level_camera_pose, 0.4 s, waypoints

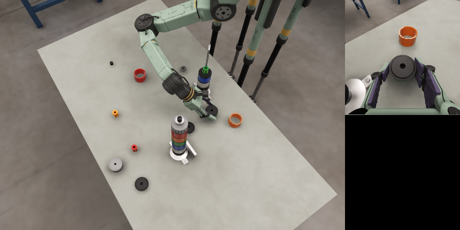R 163 1083 569, 69 71 -15, -21 0 -98, 58. Base. Camera 1117, -1 89 45, 100 1 0
R541771392569571485479500402058 B500500500

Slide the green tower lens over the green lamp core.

R541734398570571487482500402052
